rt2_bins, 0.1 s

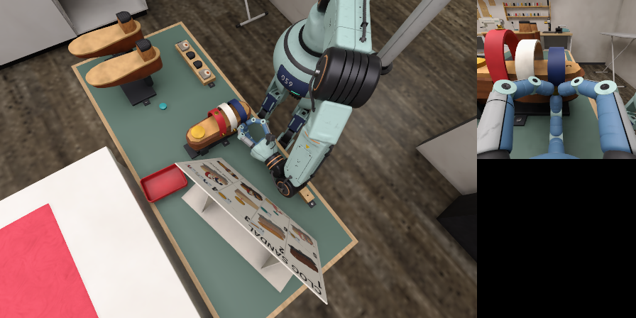R 380 -8 82, -23 -97 0, -84 20 -50, 8, tips 0 -13 132, 9 6 132, -11 6 132. Base. Camera 708 186 746, -31 -18 -94, -65 75 7

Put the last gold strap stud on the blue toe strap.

0 128 128 128 128 128 128 230 128 127 128 129 128 128 127 129 128 128 128 128
